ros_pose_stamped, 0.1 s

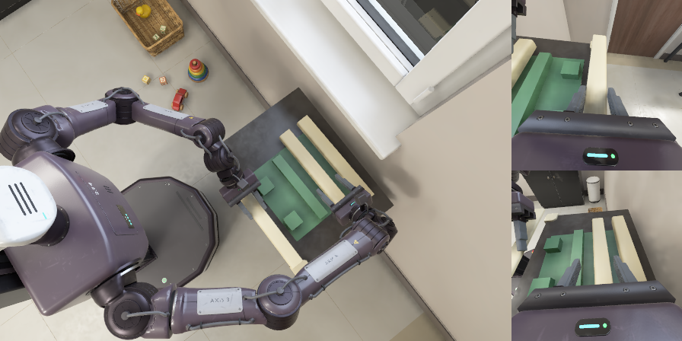R 629 -257 95, -5 83 -56, 100 5 0, 62. L 408 -189 74, 3 -81 -59, -100 -4 1, 41. Base. Camera 379 -237 1193, 9 13 -99, 82 -57 0
right_pose: {position: {x: 0.6285, y: -0.2567, z: 0.0954}, orientation: {x: -0.607, y: -0.640, z: -0.323, w: 0.342}}
right_gripper: {position: 0.0617}
left_pose: {position: {x: 0.4079, y: -0.1894, z: 0.0742}, orientation: {x: 0.643, y: -0.616, z: 0.327, w: 0.317}}
left_gripper: {position: 0.0410}
base: {forward: 0.0000, left: 0.0000, turn_left: 0.000}

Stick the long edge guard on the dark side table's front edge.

right_pose: {position: {x: 0.6332, y: -0.2377, z: 0.0882}, orientation: {x: -0.604, y: -0.643, z: -0.321, w: 0.344}}
left_pose: {position: {x: 0.3889, y: -0.1872, z: 0.0575}, orientation: {x: 0.641, y: -0.617, z: 0.325, w: 0.319}}
left_gripper: {position: 0.0266}
